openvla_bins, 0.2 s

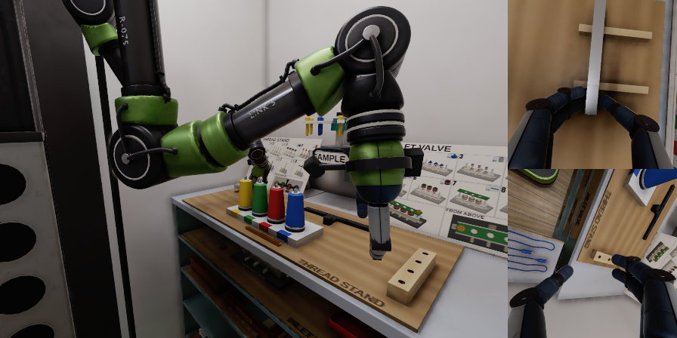R 175 87 343, 26 79 55, 26 -61 75, 55, tips 0 -37 145, 12 36 146, -12 36 147. L 6 101 1071, -23 86 45, 76 -13 63, 21, tips 0 19 146, 12 -19 146, -12 -19 147. Base. Camera 327, -1 -98 -18

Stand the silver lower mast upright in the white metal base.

128 128 128 128 128 128 113 128 128 128 128 128 128 128 128 128 127 129 129 128 128 128 27 128 125 128 128 131 128 128 130 128 128 128 128
